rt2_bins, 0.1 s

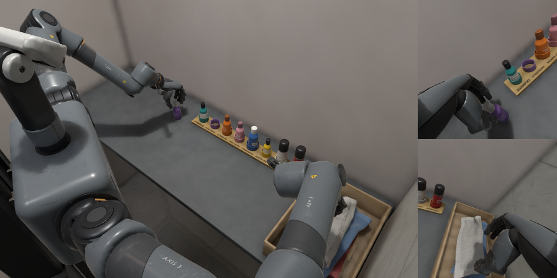R 567 -259 207, -1 -2 -100, 99 -11 -1, 58, tips 17 9 124, 27 84 125, 6 84 125, -16 84 121. L 461 461 90, 0 1 -100, -96 -28 0, 36, tips 17 -21 123, 26 -72 124, 6 -74 124, -15 -73 121. Base. Camera 150 -534 933, 29 63 -72, 89 -46 -4

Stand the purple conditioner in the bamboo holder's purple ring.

0 128 128 128 128 128 128 101 128 128 128 128 128 128 128 128 128 128 128 128 128 128 128 128 128 128 170 128 128 128 128 128 128 128 128 128 128 130 128 128 128 128
